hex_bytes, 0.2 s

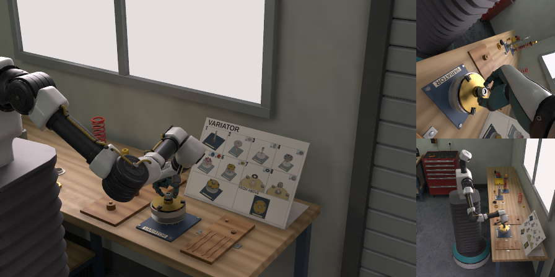R -135 908 1649, 10 95 30, -95 0 31, 18, tips 16 24 124, 15 70 126, 6 43 74, -10 40 66, -21 39 59. Base. Camera 1028, 0 40 92, 100 0 0

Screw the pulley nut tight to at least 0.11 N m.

8008008007F47F87E9E378018498008067AF80A800800800800800800800800800800800800
